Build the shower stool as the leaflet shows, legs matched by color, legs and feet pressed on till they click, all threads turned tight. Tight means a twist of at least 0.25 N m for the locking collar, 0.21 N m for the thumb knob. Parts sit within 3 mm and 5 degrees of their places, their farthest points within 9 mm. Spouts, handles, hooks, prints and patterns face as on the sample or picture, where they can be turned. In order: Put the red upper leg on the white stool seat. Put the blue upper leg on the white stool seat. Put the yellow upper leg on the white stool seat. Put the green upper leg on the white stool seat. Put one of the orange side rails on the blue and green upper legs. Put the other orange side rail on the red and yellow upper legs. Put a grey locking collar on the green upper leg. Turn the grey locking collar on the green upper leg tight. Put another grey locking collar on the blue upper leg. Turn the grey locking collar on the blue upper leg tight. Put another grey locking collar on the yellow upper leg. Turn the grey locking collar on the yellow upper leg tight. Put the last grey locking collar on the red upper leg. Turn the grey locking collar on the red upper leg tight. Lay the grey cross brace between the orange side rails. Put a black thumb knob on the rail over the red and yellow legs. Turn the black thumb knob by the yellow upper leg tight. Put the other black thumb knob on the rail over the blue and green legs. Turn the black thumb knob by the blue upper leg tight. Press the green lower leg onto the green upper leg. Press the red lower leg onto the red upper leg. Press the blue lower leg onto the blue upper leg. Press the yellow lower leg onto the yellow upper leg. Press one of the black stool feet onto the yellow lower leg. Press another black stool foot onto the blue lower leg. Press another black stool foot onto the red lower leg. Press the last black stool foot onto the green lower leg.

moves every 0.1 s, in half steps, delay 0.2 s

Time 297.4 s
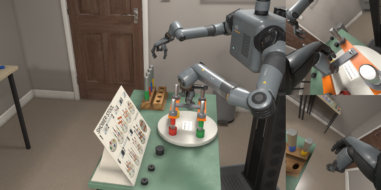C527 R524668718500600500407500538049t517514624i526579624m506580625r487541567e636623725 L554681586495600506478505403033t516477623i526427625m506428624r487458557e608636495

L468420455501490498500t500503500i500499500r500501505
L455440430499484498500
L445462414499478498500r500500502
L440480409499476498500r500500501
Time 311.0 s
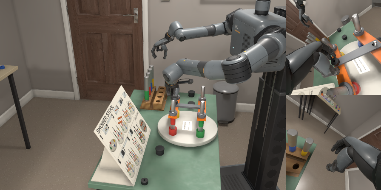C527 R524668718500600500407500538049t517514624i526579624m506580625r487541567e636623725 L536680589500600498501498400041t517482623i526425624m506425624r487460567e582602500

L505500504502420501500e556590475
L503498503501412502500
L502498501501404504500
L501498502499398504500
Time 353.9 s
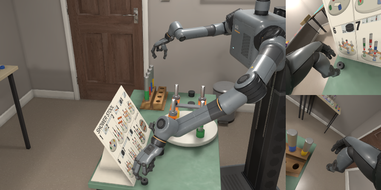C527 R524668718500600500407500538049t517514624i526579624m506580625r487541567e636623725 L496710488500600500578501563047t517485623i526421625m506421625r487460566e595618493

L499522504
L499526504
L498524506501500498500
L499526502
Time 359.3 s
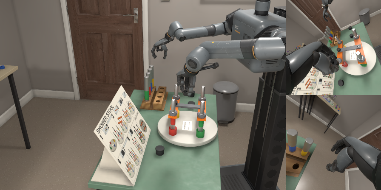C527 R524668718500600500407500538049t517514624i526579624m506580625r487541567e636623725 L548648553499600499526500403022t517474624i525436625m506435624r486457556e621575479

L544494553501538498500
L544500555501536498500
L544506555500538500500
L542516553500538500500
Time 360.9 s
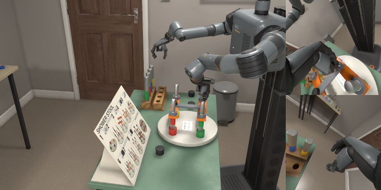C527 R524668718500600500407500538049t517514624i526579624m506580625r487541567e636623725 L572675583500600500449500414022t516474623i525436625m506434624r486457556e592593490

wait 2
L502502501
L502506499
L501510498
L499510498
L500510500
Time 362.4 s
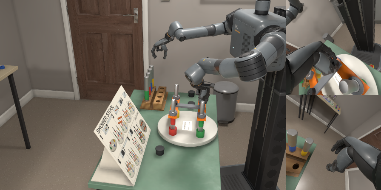C527 R524668718500600500407500538049t517514624i526579624m506580625r487541567e636623725 L572681583500600500449500414022t516474623i525436625m506434624r486457556e591596491

L501500498499512502500
L501502498499538502500t503481495i499510497
L500502500498564499500
L500500500498586499500
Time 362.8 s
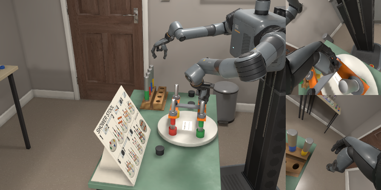C527 R524668718500600500407500538049t517514624i526579624m506580625r487541567e636623725 L572681582499600500446499416022t516474623i525436625m506434624r486457556e591596491

L501500498498598499500
L501500498498600499500
L501502498498598499500
L501500498500600500500
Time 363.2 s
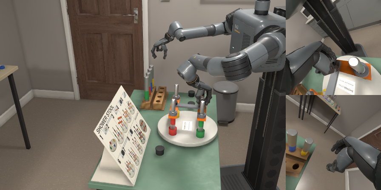C527 R524668718500600500407500538049t517514624i526579624m506580625r487541567e636623725 L572681582499600500408499461022t517474624i525436625m506435624r486457556e580600502

L501500498500600500500
L501502498498600501500
L501502498498600501500
L503502497498600499500m500508497
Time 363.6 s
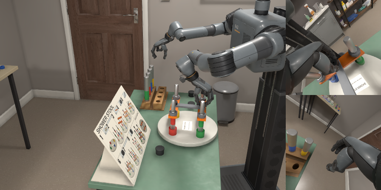C527 R524668718500600500407500538049t517514624i526579624m506580625r487541567e636623725 L571681582499600501406499535022t517474624i525437625m506435624r486457556e571602516

L503502497500600500500
L501502496500600500500
L503502497500596500500
L503502497499584502500t501480494m500507497
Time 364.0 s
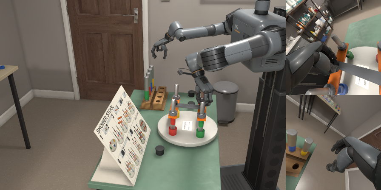C527 R524668718500600500407500538049t517514624i526579624m506580625r487541567e636623725 L571681583499600500455499589022t518475624i525437625m506436624r486457556e567600526

L504502495500564500500
L504502495500532500500
Lt500479494
L504502495500500500500t500478493m500508497
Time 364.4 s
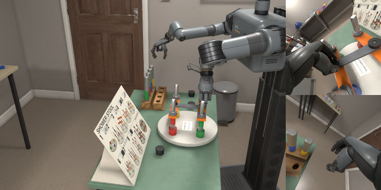C527 R524668718500600500407500538049t517514624i526579624m506580625r487541567e636623725 L571681583499600500515500599022t518475624i525437625m506436624r486457556e565596529

hold
L501500496500500500500t500486497i500506498m500505498
Lt500498500i500501500m500501500e499492504
L504498493500498500500t500501500i500499500m500499500e498482508
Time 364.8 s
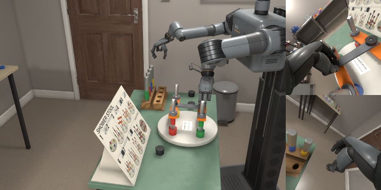C527 R524668718500600500407500538049t517514624i526579624m506580625r487541567e636623725 L571681583499600500520500598022t517475624i525437625m506436624r486457556e565595530

L504496495t501501500i500498500m500498500e498478508
Re500498500 L503496497502488501500t500501500i500498500m500497500e497472511
L503498497502460501500t500501500i500497500m500497500e498472514
L501498496500434500500t499505499i501490500m500493500r500501503
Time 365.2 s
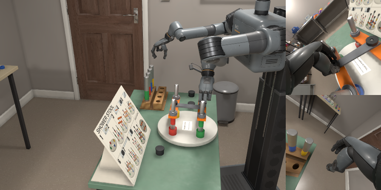C527 R524668718500600500407500538049t517514624i526579624m506580625r487541567e636622725 L571681583499600499520501598027t518478624i525436625m506435624r486457556e565592531

L500498500502414501500t499506499i501490500m500492500r500501505
L500500500502404501500t499504499r500501505e507522469
L501502498502402501500t499500500r500501506
L502502499501402498500t500498500r500501505e513512458
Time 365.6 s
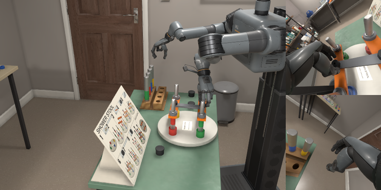C527 R524668718500600500407500538049t517514624i526579624m506580625r487541567e636623725 L572680582499600500476500597039t517483624i526427625m506427624r487458559e565591531

L502500501501400498500r500501504e520522450
L501498502502402501500
L502500499502402501500t500499500r500500501
L501502498502402501500
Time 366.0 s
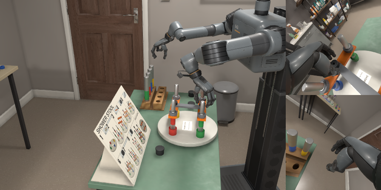C527 R524668718500600500407500538049t517514624i526579624m506580625r487541567e636623725 L572680582499600500416500554042t517483623i526424625m506425624r487460565e568595522

L500500500500402500500e542500431
L502500501500402500500
L502500501502402501500e554490433
L502500501502402501500
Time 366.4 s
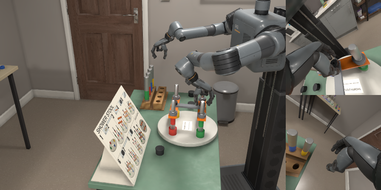C527 R524668718500600500407500538049t517514624i526579624m506580625r487541567e636622725 L572680582499600499402499483041t517482623i526424625m506425624r487460566e576597507

L500500500502402501500e560478441
L502500501502408501500
L501498502501418502500
L501498502502438501500
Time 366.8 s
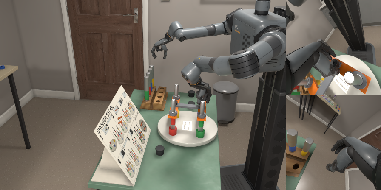C527 R524668718500600500407500538049t517514624i526579624m506580625r487541567e636623725 L572681582500600499440499420041t517482623i526424625m506425624r487460566e588594493

L503498503502470501500
L502500501
hold
hold
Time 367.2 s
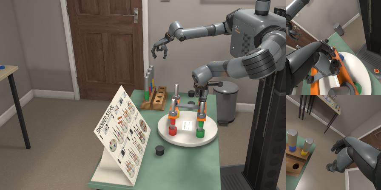C527 R524667718500600500407500538049t517514624i526579624m506580625r487541567e636623725 L572680583500600500481500402041t517482623i526424625m506425624r487460566e596592487

Lt500496500i499505500m500504500
L500500500500506500500t500490500i499511499m500510500
L498502499500512500500t500489500i499512499m500511500
L496502499500518500500t500492500i499506500m500505500
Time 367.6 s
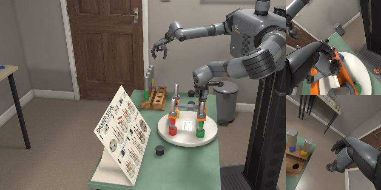C527 R524668718500600500407500538049t517514624i526579624m506580625r487541567e636623725 L572680583499600500481500402039t517481623i526425625m506426624r487460566e596592487

L498502499500530500500t500498499i500501500
L496502499499552502500t501481494i499509497m500510496r500500498
L496502499499574502500t503466486i499517494m500517492r500500497
L496500501498590499500t504461482i498520492m500520490r500500497
